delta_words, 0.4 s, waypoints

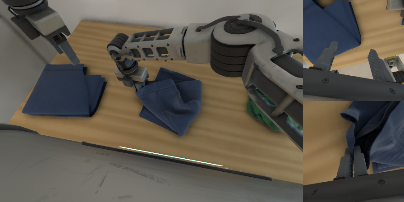R -56 464 300, 16 98 -6, 92 -17 -35, 5. L -239 260 287, 0 100 0, 77 0 -63, 60. Base. Head 10 62. Camera 502, 0 88 47, 100 0 0

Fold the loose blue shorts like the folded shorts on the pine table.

R left 8 up 5 away 2 tipaway 3 tipleft 8 open 22 B500500500 E500500
